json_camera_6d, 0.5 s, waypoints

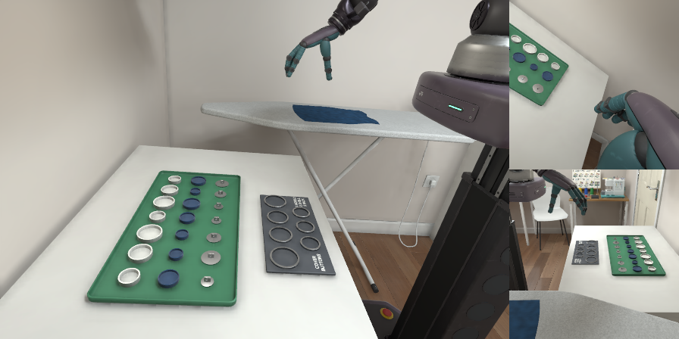R 159 -277 840, -8 89 44, -100 -9 -2, 96, tips 15 -12 123, 21 106 124, 4 106 125, -13 107 122, -28 104 102. Camera 433, 8 -89 -44
{"arm": {"position": [0.159, -0.277, 0.840], "rotation": [-0.024, 0.439, -0.898, -0.996, -0.086, -0.016], "gripper": 0.096, "thumb": [0.015, -0.012, 0.123], "index": [0.021, 0.106, 0.124], "middle": [0.004, 0.106, 0.125], "ring": [-0.013, 0.107, 0.122], "little": [-0.028, 0.104, 0.102]}}

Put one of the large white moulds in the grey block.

{"arm": {"position": [0.158, -0.276, 0.840], "rotation": [-0.024, 0.439, -0.898, -0.996, -0.086, -0.016], "gripper": 0.075, "thumb": [0.015, -0.012, 0.123], "index": [0.016, 0.106, 0.124], "middle": [0.006, 0.046, 0.087], "ring": [-0.011, 0.041, 0.089], "little": [-0.022, 0.050, 0.098]}}
